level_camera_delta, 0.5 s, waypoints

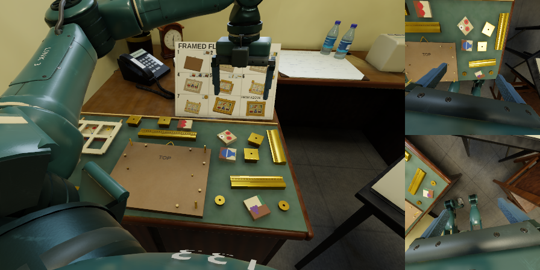R 355 226 79, 0 100 0, 80 0 -61, 110. L 95 251 428, 7 100 -6, 95 -9 -31, 110. Base. Head 37 43. Camera 1273, 0 68 73, 100 0 0

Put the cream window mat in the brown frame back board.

R500500500 L324565623490413497500 B500500500 E499500
